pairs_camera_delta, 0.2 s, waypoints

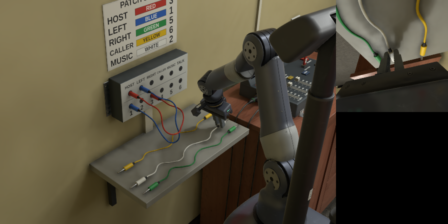R 200 43 1669, 24 65 72, -73 -36 57, 13. Camera 953, 0 -85 -53

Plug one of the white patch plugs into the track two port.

position x=-13 y=-18 z=-19 rotation rx=+1.8 ry=-7.8 rz=-2.1 grip=-13
